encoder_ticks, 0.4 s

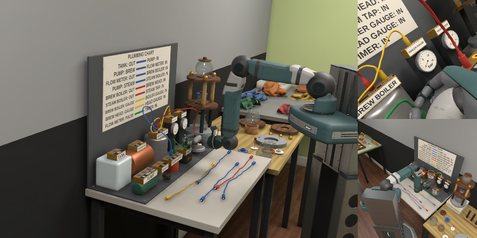R joints 41 78 105 -81 82, 529 -360 105, 97 -5 -25, -5 -100 -1, 0, tips 19 37 105, 19 53 108, 6 45 63. Torso joints 779. Base. Camera 1060 1523 777, -25 -93 -27, -97 24 6
2513,2930,3243,1131,2979,0,19,37,105,19,53,108,6,45,63,779,0,0,2048

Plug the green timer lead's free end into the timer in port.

2512,2943,3238,1132,2979,0,20,57,93,23,34,93,6,45,63,778,0,0,2048
